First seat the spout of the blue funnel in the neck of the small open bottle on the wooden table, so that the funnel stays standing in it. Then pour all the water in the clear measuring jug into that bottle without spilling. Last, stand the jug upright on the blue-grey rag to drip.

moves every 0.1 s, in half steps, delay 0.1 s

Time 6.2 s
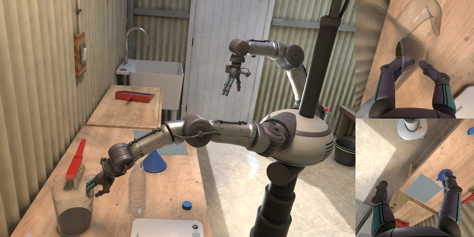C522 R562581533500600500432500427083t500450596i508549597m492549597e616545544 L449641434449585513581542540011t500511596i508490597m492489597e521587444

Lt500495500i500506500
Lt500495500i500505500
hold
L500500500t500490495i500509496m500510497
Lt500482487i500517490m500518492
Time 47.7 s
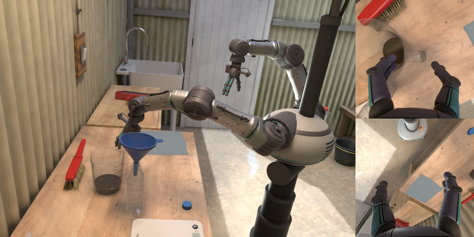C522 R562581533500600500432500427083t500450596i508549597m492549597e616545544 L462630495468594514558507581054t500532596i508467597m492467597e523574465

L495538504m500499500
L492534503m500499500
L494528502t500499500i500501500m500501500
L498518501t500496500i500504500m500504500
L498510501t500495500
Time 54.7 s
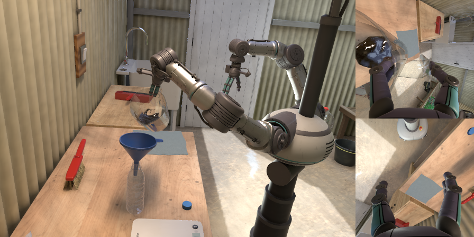C522 R562581533500600500432500427083t500450596i508549597m492549597e616545544 L487569489482565574516428568041t500526596i508473597m492474597e536565428

hold
hold
hold
hold
hold
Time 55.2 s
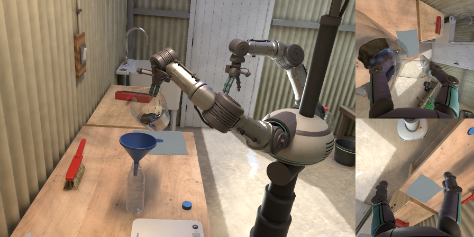C522 R562581533500600500432500427083t500450596i508549597m492549597e616545544 L487569489482565574516428568041t500526596i508473597m492474597e536565428

hold
hold
hold
hold
hold
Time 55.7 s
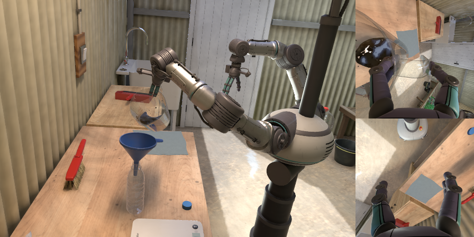C522 R562581533500600500432500427083t500450596i508549597m492549597e616545544 L487569489482565574516428568041t500526596i508473597m492474597e536565428

hold
hold
hold
hold
hold
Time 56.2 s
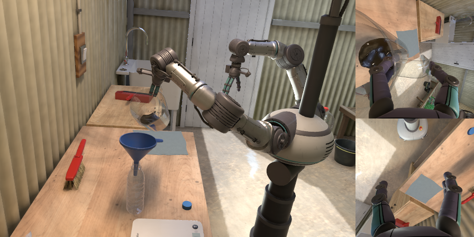C522 R562581533500600500432500427083t500450596i508549597m492549597e616545544 L487569489482565574516428568041t500526596i508473597m492474597e536565428

hold
hold
hold
L501496496504500499500
L499492490508500497500
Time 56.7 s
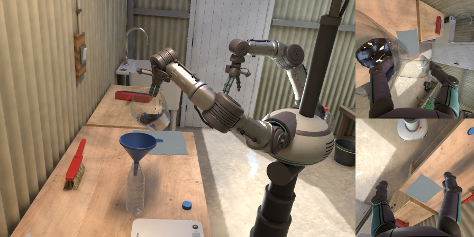C522 R562581533500600500432500427083t500450596i508549597m492549597e616545544 L487569489482565574516428567041t500526596i508473597m492474597e536565428

L497492486510502499500
L498492484512502498500
L498490482514500497500
L497490480514500497500t500471489m500527491
L497490480514502497500
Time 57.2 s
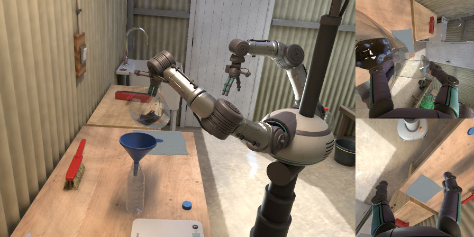C522 R562581533500600500432500427083t500450596i508549597m492549597e616545544 L486567485484557581514421559041t500526596i508473597m492474597e535569425

L497492480514502497500
L497494484511500496500
L498494488508500497500
L499494492506500500500e496520495
L500496494506500500500
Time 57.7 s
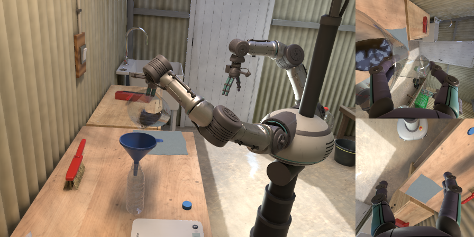C522 R562581533500600500432500427083t500450596i508549597m492549597e616545544 L485566481486549586513415551041t500526596i508473597m492474597e535573423

L501498496
L501496496504500499500
hold
L501498496e496510501
L501498496504500499500
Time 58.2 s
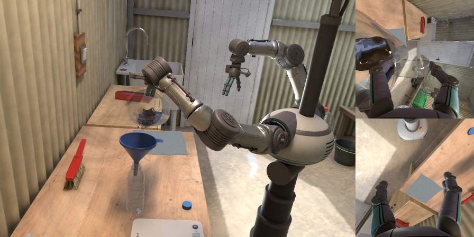C522 R562581533500600500432500427083t500450596i508549597m492549597e616545544 L485565479486546588512413548041t500526596i508473597m492474597e534576422

L501496497
L501496497504500499500
L501496497
L501496496503500501500
L501496496504500501500e496510499
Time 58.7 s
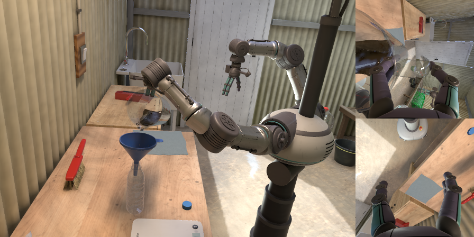C522 R562581533500600500432500427083t500450596i508549597m492549597e616545544 L485565478487544589512412545041t500526596i508473597m492474597e533578422

Le496512499
L499498496502500499500
L501496496502500499500
L501496497504500499500
L501496497504500499500
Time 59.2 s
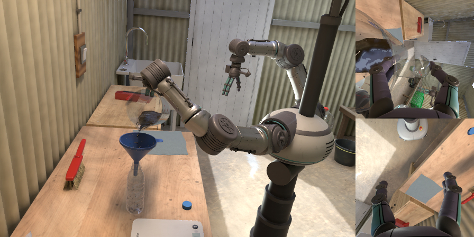C522 R562581533500600500432500427083t500450596i508549597m492549597e616545544 L485565478487542590511411543041t500526596i508473597m492474597e533579422

L499498496504500499500e496510501
L501498496
L501498496504500499500
L501496496
L501496496504500501500
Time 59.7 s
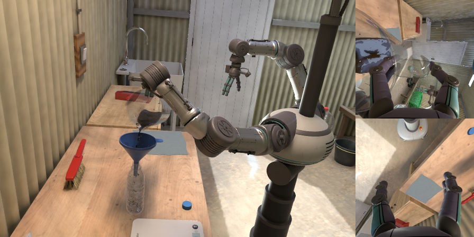C522 R562581533500600500432500427083t500450596i508549597m492549597e616545544 L485564477487539591510409541041t500526596i508473597m492474597e532581422

L501496496504500501500
L501496496504500499500
L500498494504500499500
L500498494504500499500
L501496496504500499500
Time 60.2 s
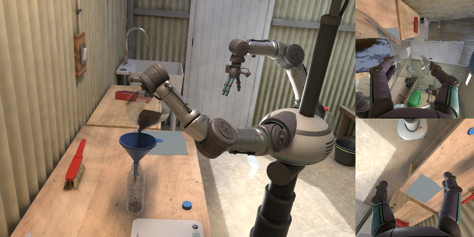C522 R562581533500600500432500427083t500450596i508549597m492549597e616545544 L484564475487536592510408538041t500526596i508473597m492474597e532581422

L501496496504500499500
L501496496506500500500
L500496494506500500500
L500496494504500499500
L500498494504500499500
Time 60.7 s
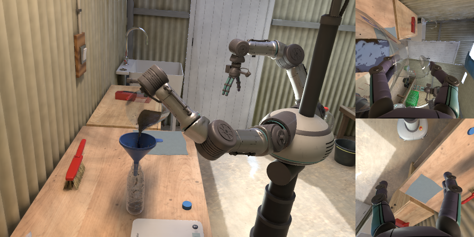C522 R562581533500600500432500427083t500450596i508549597m492549597e616545544 L484564474488533594509406534041t500526596i508473597m492474597e532582421

L501498496506500498500
L500496494506500498500
L500496494506500498500
L500496494
L498498494504500501500
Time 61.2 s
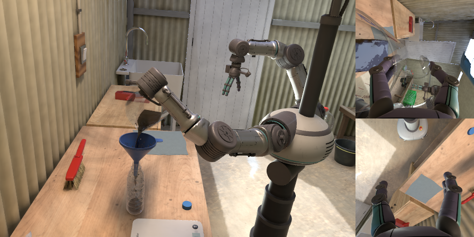C522 R562581533500600500432500427083t500450596i508549597m492549597e616545544 L484563473488529595507405530041t500526596i508473597m492474597e532583421

L498498494506500500500
L500498494506500498500
L500496494506500498500
L500496494506500500500
L500498494506500500500
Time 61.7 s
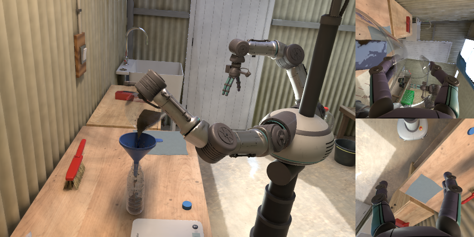C522 R562581533500600500432500427083t500450596i508549597m492549597e616545544 L483563471488525596507404526041t500526596i508473597m492474597e533584420

L499498492506500498500
L499496492506500498500
L500496494506500498500
L499496492506500498500
L499496492508500499500
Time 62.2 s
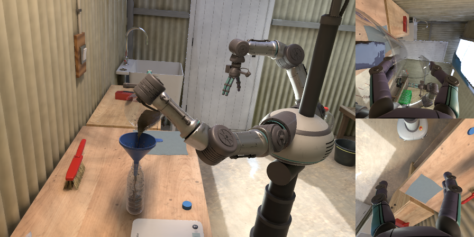C522 R562581533500600500432500427083t500450596i508549597m492549597e616545544 L483562469489520597505402521041t500526596i508473597m492474597e533585420

L499496492508500499500
L499496490508500497500
L498496488508500497500
L498496488508500499500
L498496488510500499500
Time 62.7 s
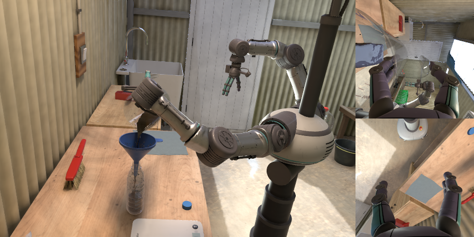C522 R562581533500600500432500427083t500450596i508549597m492549597e616545544 L482562466489514598504401514041t500526596i508473597m492474597e533586419

L498496484512500498500
L497496480514500497500
L496496478516500497500
L495496479516500497500
L495498479516500497500
